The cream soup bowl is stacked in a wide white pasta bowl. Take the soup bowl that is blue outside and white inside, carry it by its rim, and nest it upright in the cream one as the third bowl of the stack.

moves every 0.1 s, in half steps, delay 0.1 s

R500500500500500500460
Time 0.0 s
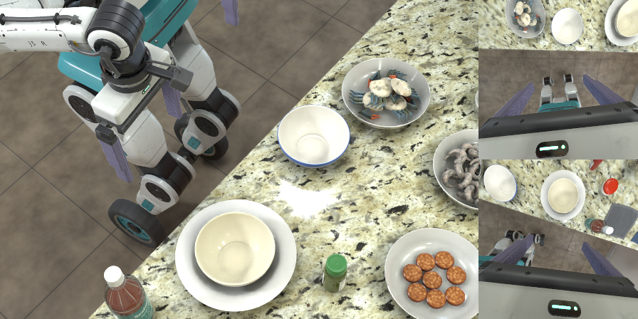C558 R453722394500600500448500414128e383674416 L494723474500600500449500414128e513674544

R505506504500500500460
R516514509501502498460
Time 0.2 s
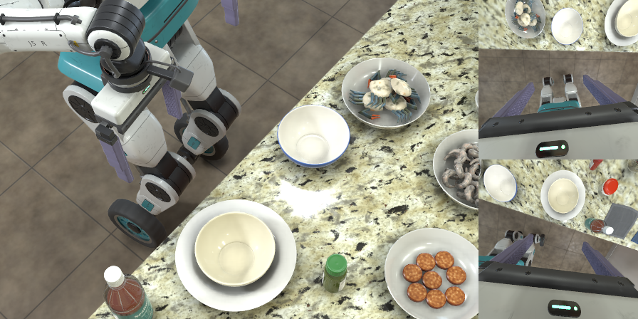C558 R453723394500600500448500414125e383674415 L494723474500600500449500414128e513674544

R530522518501504496460
R540532526502504494460
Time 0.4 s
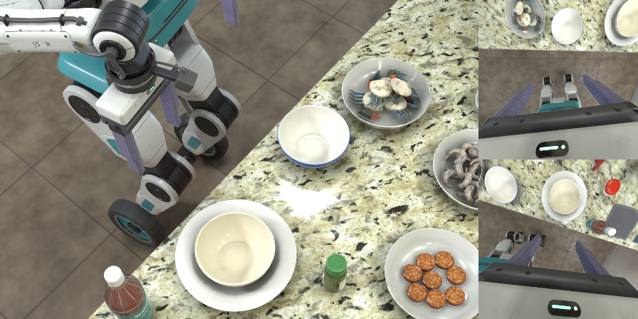C558 R455725395501600500447501415081e384674415 L494723474500600500449500414128e513674544

R551544531503506490472
R562554537506510487500
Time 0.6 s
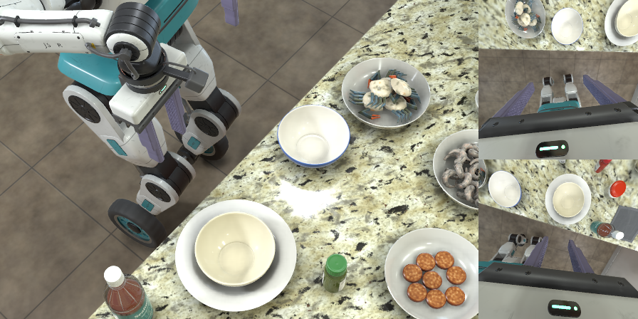C558 R460729399503600501446503416045e386674415 L494723474500600500449500414128e513674544

R569556539507512483500
R571558540506512481500
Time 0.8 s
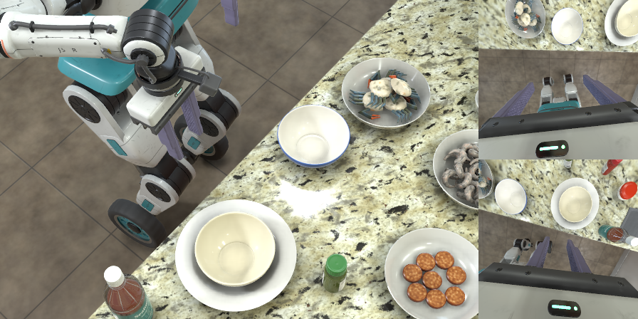C558 R468735403508600503443507418045e388674414 L494723474500600500449500414128e513674544

R569560541506512481500
R569560539508514482500
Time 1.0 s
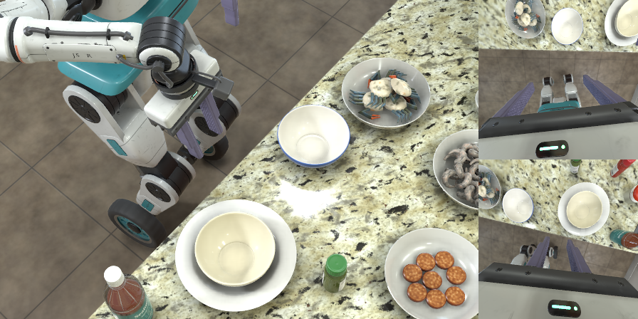C558 R475741407515599505440513421045e390675413 L494723474500600500449500414128e513674544

R570558537509514480500
R570560537507514479500
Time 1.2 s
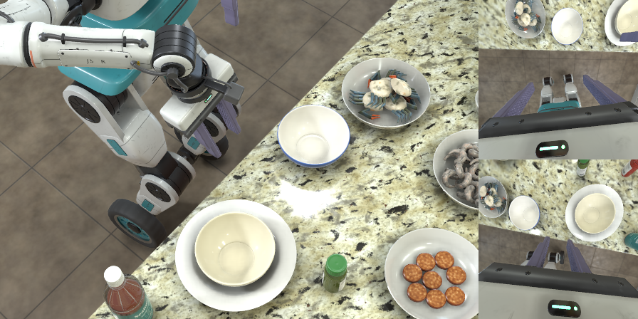C558 R481747411520598506437518424045e393676412 L494723474500600500449500414128e513674544

R568562537506512481500
R567564534506510483500
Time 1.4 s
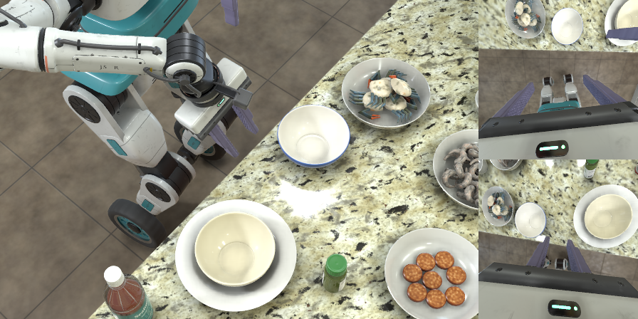C558 R490755416529595508434526429045e396677411 L494723474500600500449500414128e513674544

R562562530505510485500e543522484
R553558525504508489500e542528482
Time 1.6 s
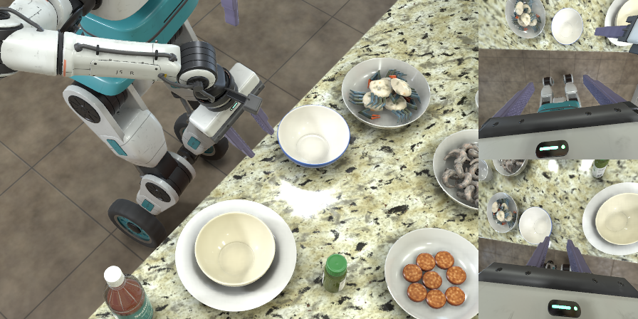C558 R498762420534594508433531432045e401677410 L494723474500600500449500414128e513674544

R542552520502504492500e537528484
R533544515502502494500e533524490
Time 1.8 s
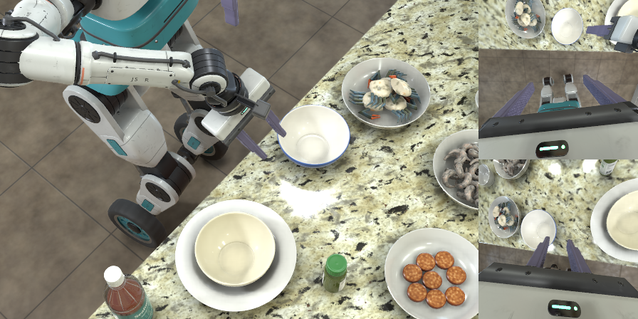C558 R503769423538592509433534434045e406680408 L494723474500600500449500414128e513674544

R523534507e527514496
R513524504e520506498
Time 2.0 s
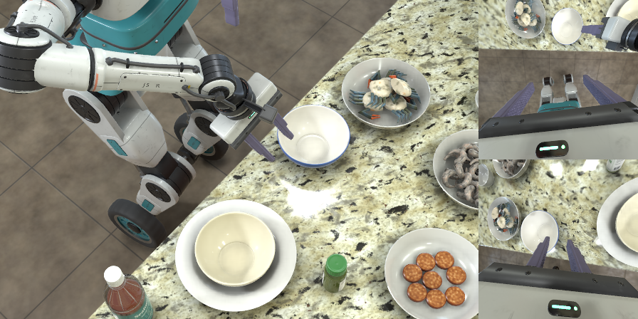C558 R506773424539592509433535435045e410683407 L495723474500600500449500414128e513674544

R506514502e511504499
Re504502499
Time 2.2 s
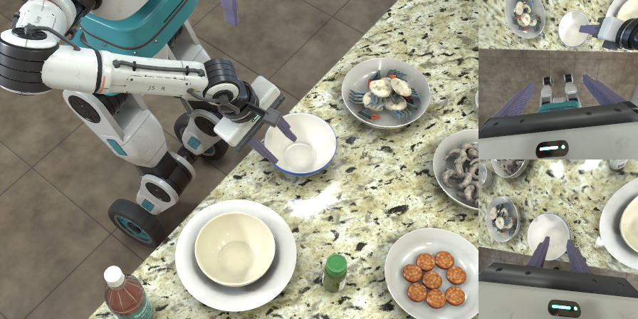C558 R507775424539592509433535435045e412684407 L494722474500600500448500414128e513674544

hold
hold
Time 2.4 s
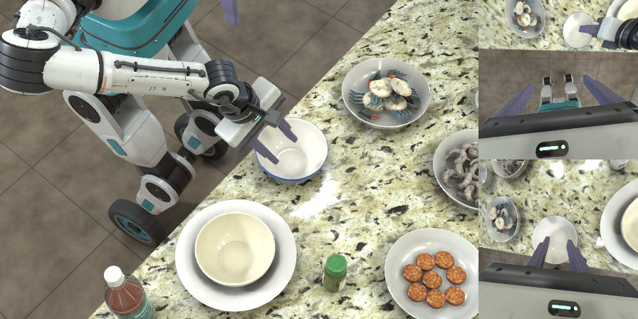C558 R507776424539591509433535435045e413684407 L494722474500600500449500414128e513674544

R498498499
R493490496
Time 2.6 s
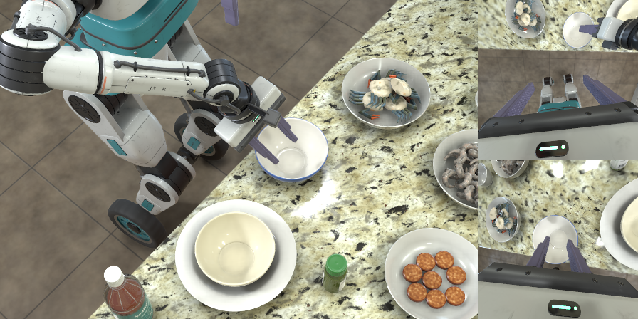C558 R507776424539591509433535435045e413684407 L494723474500600500449500414128e513674544

R482484492
R470490482
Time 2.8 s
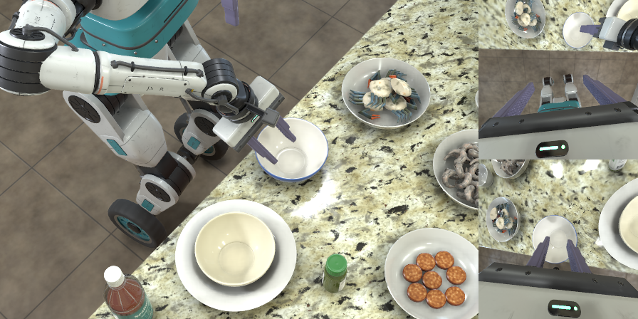C558 R506774424539591509433535435045e412684407 L494723474500600500449500414128e513674544

R462506473
R469528473
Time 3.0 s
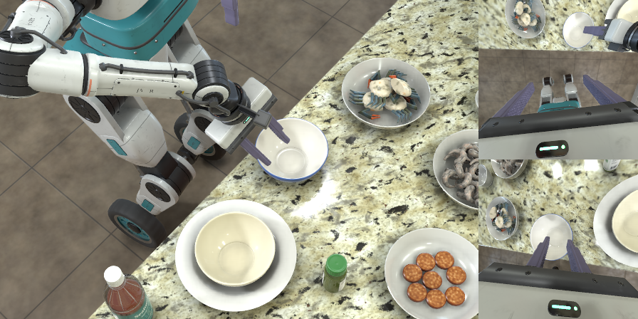C558 R503773421540591509433536435045e408684406 L494723474500600500449500414128e513674544

R480542479
R494544486499502502500
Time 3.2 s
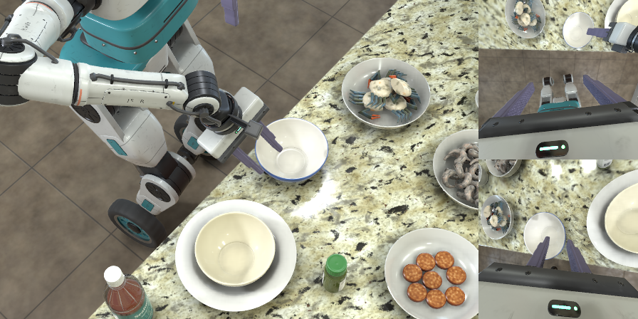C558 R499777419540591509433536435045e404686405 L494723474500600500449500414128e513674544

R504536493
R507528498
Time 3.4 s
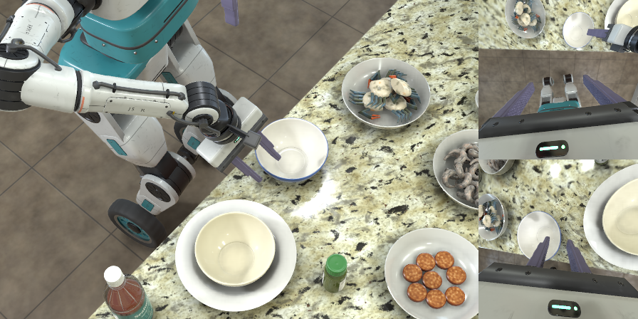C558 R499782417539592509432535435045e404688404 L494723474500600500449500414128e513674544

R506518502
R502508501
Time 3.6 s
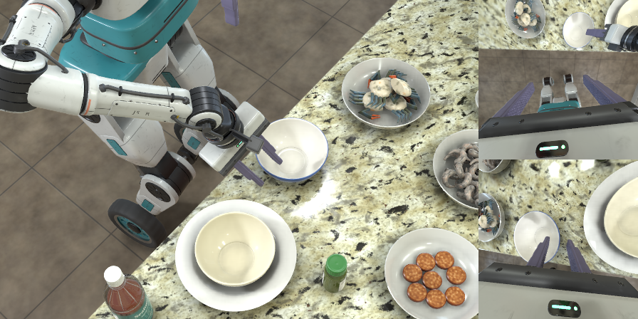C558 R500785417539592509432535435045e407689403 L494723474500600500449500414128e513674544

hold
hold
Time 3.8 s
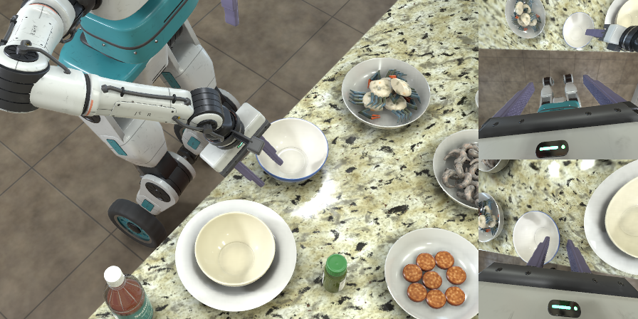C558 R500785417539592509432535435045e407689403 L494723474500600500449500414128e513674544

hold
R500500500500500500460
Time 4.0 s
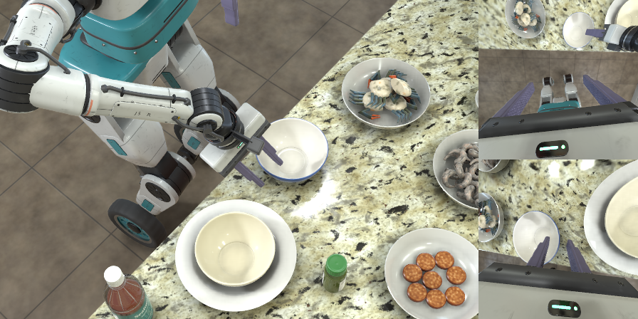C558 R500785417539592509432535435045e407689403 L494723474500600500449500414128e513674544

R500500500500500500460
R500500500500500500460
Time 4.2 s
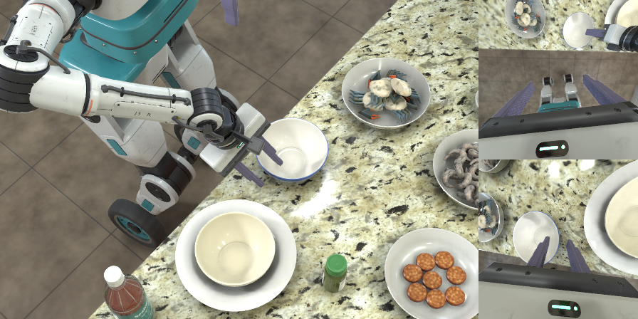C558 R500785417539592509432535435045e407689403 L494723474500600500449500414128e513674544

hold
R500500500500500500460
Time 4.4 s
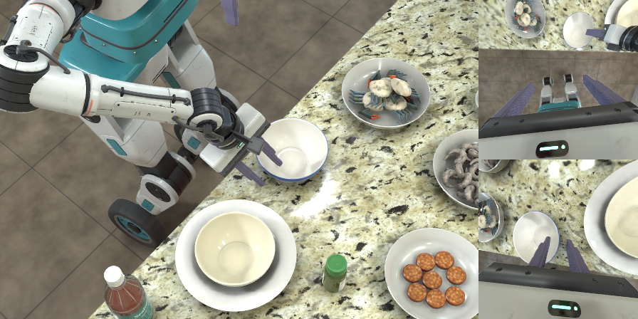C558 R500785417539592509432535435031e407689403 L494723474500600500449500414128e513674544

hold
hold
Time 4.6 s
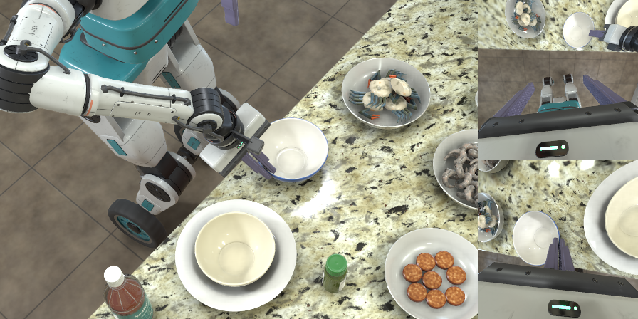C558 R500785417539592509432535435004e407689403 L494723474500600500449500414128e513674544

hold
hold
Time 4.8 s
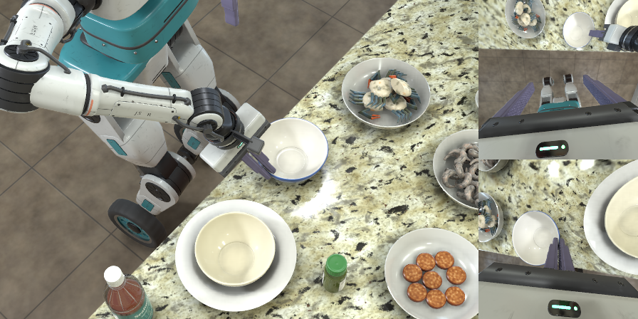C558 R500785417539592509432535435004e407689403 L494723474500600500449500414128e513674544

hold
R502494501
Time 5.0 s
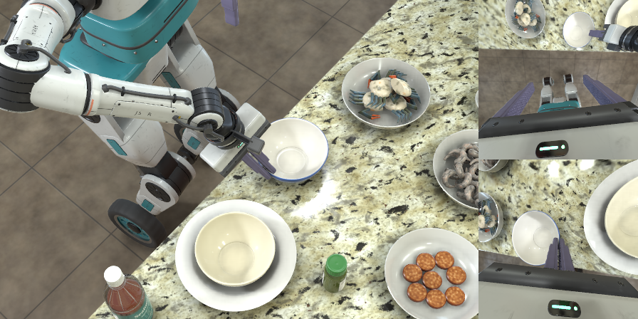C558 R500785417539592508432535435004e408689404 L494723474500600500449500414128e513674544

R500486500
R501474498
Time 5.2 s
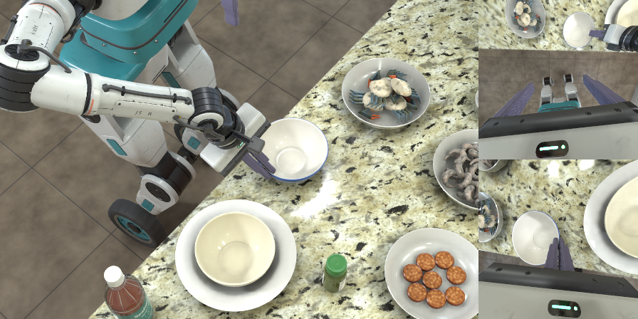C558 R500785417538592508432534435004e408689404 L494723474500600500449500414128e513674544

R497464495
R493454489
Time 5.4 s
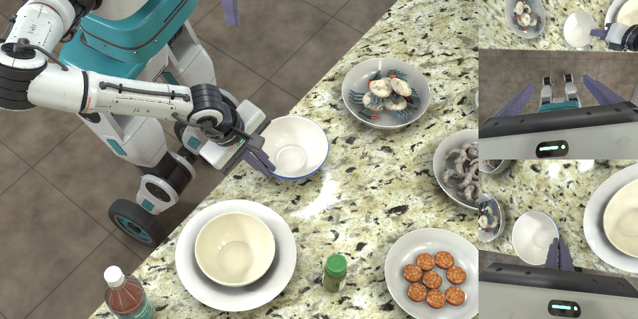C558 R500782417538592508432534435004e407688404 L494723474500600500449500414128e513674544

R487448481501502498500
R481450473501508498500
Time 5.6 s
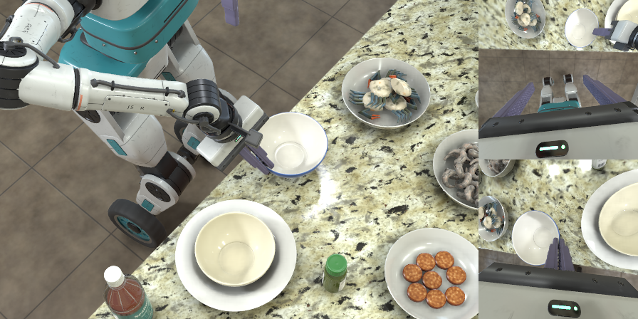C558 R499777415538592508432534435004e404687404 L494723474500600500449500414128e513674544

R472454464501516498500
R465460459501524498500
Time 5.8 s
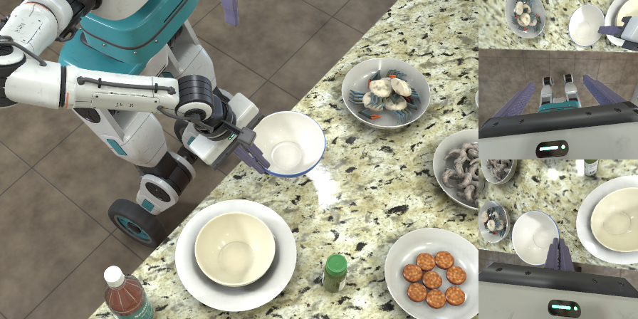C558 R496772412539592506429534438004e400687404 L494723474500600500449500414128e513674544

R461466458501528498500
R459474457503530499500
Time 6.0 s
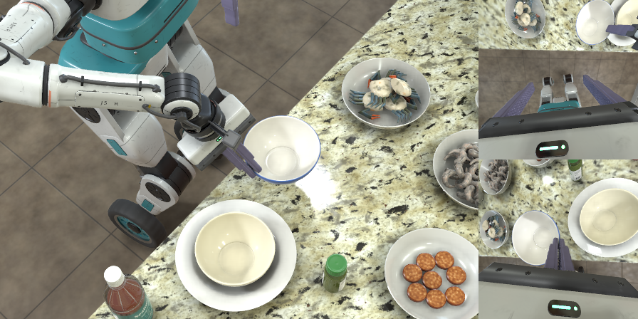C558 R492767407540592502424535445004e394686405 L494723474500600500449500414128e513674544

R458480455503532499500
R458486455501534498500
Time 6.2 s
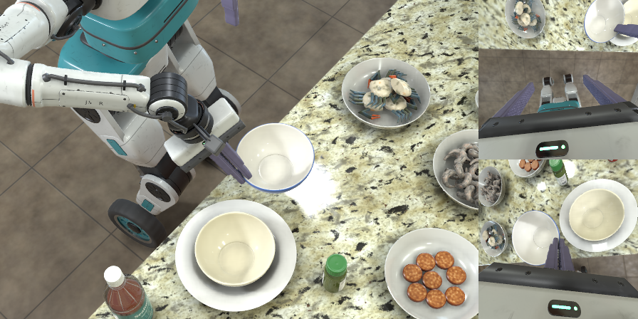C558 R487765402540592498418535455004e388687405 L494723474500600500449500414128e513674544

R459488457501534498500
R461492458500532500500
